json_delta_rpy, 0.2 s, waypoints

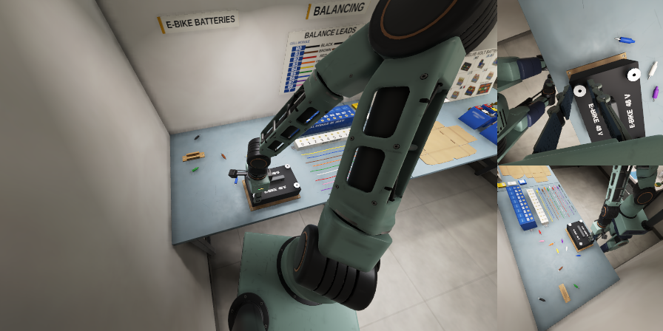R 283 144 103, 1 0 -100, 95 33 1, 33. Base. Camera -9 142 751, 56 6 -83, 10 -99 0

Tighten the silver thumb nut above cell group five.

{"arm": {"position": {"x": -1.2, "y": 0.2, "z": 0.0}, "rotation": {"roll": -0.2, "pitch": 0.1, "yaw": 29.0}}, "base": {"forward": 0.1, "left": 0.1, "turn_left": 0.0}}
